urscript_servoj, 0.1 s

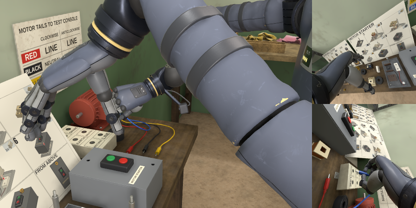R joints 78 45 -106 111 -2 -46 53, 598 -122 888, 64 -18 -74, 56 78 29, 0, tips 18 36 106, 18 57 108, 6 44 63, -10 42 56, -22 42 51. L joints 66 48 -42 107 54 -95 40, 578 261 1067, 0 0 -100, -100 0 0, 96, tips 15 12 123, 21 -106 124, 4 -106 125, -13 -107 122, -28 -104 102. Torso joints 680. Base. Camera 451 658 1275, 3 -92 -39, -100 -3 1
servoj([1.3550, 0.7854, -1.8570, 1.9451, -0.0388, -0.8090, 0.9173]) # right
rq_move(255) # right
set_thumb([0.018, 0.036, 0.106]) # right
set_index([0.018, 0.057, 0.108]) # right
set_middle([0.006, 0.044, 0.063]) # right
set_ring([-0.010, 0.042, 0.056]) # right
set_little([-0.022, 0.042, 0.051]) # right
servoj([1.1487, 0.8436, -0.7333, 1.8630, 0.9476, -1.6622, 0.6997]) # left
rq_move(0) # left
set_thumb([0.015, 0.012, 0.123]) # left
set_index([0.021, -0.106, 0.124]) # left
set_middle([0.004, -0.106, 0.125]) # left
set_ring([-0.013, -0.107, 0.122]) # left
set_little([-0.028, -0.104, 0.102]) # left
set_torso([0.680])
set_base([0.000, 0.000, 0.0000])

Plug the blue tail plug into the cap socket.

servoj([1.4078, 0.7386, -1.9042, 1.7503, -0.0855, -0.6095, 0.8077]) # right
set_thumb([0.019, 0.047, 0.101]) # right
set_index([0.020, 0.047, 0.102]) # right
set_middle([0.006, 0.045, 0.063]) # right
set_ring([-0.011, 0.042, 0.056]) # right
set_little([-0.021, 0.041, 0.052]) # right
servoj([1.1472, 0.8441, -0.7334, 1.8630, 0.9475, -1.6608, 0.6996]) # left
set_base([0.000, 0.000, 0.0001])
